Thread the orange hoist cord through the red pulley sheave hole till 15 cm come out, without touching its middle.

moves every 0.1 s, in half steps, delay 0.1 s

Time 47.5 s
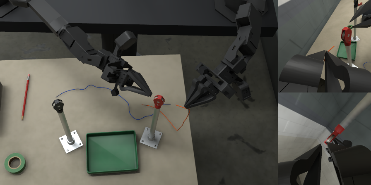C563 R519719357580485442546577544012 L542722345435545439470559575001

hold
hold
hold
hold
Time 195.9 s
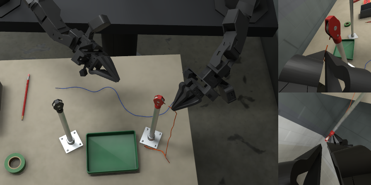C563 R498722368578504437538576553012 L535733348435546440473560575001

hold
hold
hold
hold
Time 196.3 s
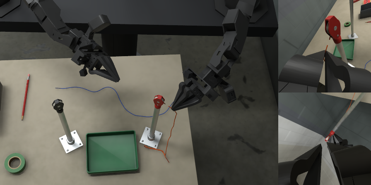C563 R498722368578504437538576553012 L535733348435546440473560575001

hold
hold
hold
hold
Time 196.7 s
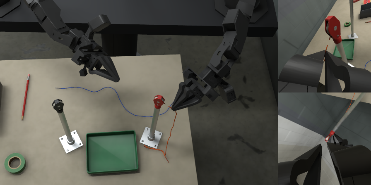C563 R498722368578504437538576553012 L535733348435546440473560575001

hold
hold
hold
hold
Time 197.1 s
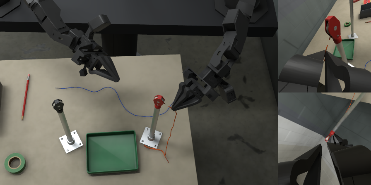C563 R498722368578504437538576553012 L535733348435546440473560575001

hold
hold
hold
hold
